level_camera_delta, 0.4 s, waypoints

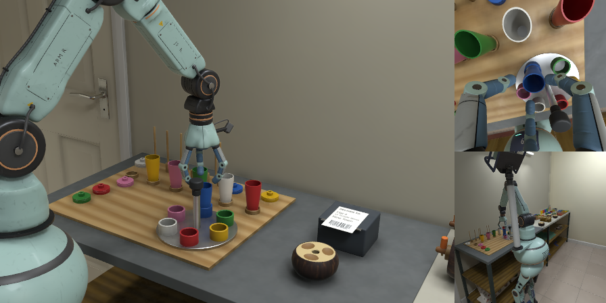R -63 557 1311, 1 100 1, 16 1 -99, 55, tips 0 -36 146, 31 18 146, -31 18 146. Base. Camera 683, 0 35 94, 100 -1 0

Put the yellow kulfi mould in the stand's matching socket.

R409486624499489501501t500500500i500500500m500500500 B500500500
